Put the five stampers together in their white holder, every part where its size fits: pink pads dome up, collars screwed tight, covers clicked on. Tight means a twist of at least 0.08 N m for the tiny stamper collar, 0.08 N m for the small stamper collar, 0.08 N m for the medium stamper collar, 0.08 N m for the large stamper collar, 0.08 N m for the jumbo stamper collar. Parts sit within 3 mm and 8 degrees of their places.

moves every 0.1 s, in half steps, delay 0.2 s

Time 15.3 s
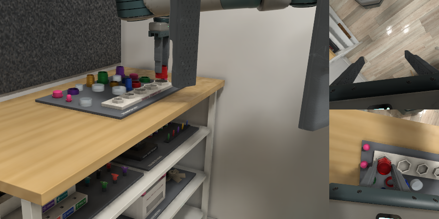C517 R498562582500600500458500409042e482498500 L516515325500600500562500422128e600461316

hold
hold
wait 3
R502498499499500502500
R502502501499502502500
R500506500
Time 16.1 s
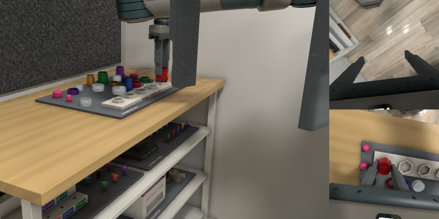C517 R498564582500600500457501410042e482498500 L516515325500600500562500422128e600461316

R502508501
R502510501
R502512501
R502512501
R502512501
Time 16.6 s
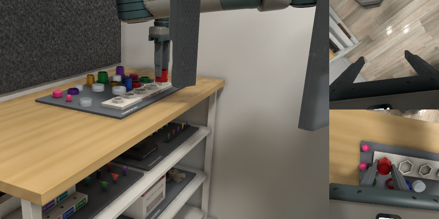C517 R498565582500600500456500410042e482499500 L516515325500600500562500422128e600461316

R502510499
R502506499
hold
hold
R502500499498500499515
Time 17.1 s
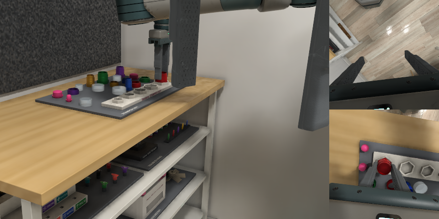C517 R498568583500600500456500410042e482500500 L516515325500600500562500422128e600461316

hold
hold
hold
R502494501
R502484501
R502470501
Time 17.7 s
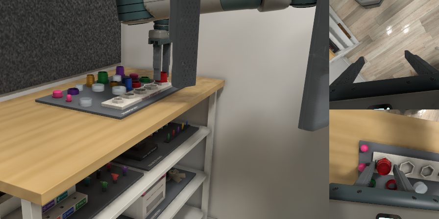C517 R498568582500600499456499410057e482500500 L516515325500600500562500422128e600461316

R496454501502502501500
R485442502
R453442506500506500500
R416450511500508500500
R380462514500512500500e498478501
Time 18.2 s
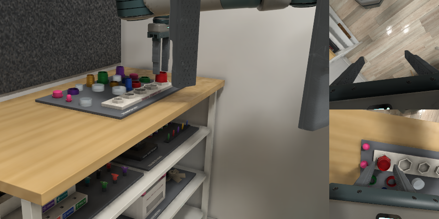C517 R497561583500600500456500410057e482497500 L516515325500600500562500422128e600461316

R357474518500514500497e499484512
R342484518499514502500e500488523
R337494521499516502500
R342504520501516502500
R350514518501514502500
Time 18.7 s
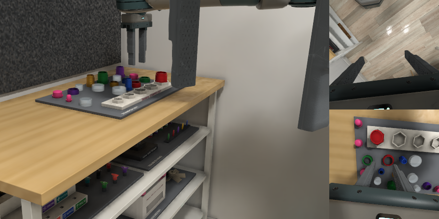C517 R472555586501600500449500414054e481493502 L516515325500600500562500422128e600461316

R372524513501512504500
R398530510501510504500
R434532505
R466530503
R487520501
